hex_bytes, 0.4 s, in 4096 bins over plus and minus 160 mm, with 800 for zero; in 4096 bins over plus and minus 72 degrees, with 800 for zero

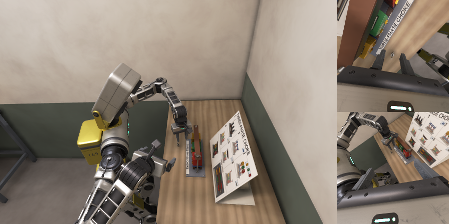R -83 594 471, 26 58 77, 91 13 -40, 110. L 14 867 806, 0 100 -1, -96 0 -28, 40. Base. Camera 988, -5 63 78, 100 8 0

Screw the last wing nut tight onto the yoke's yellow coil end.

8008008008008008000005C885CB007FC7F87F6A21800800800
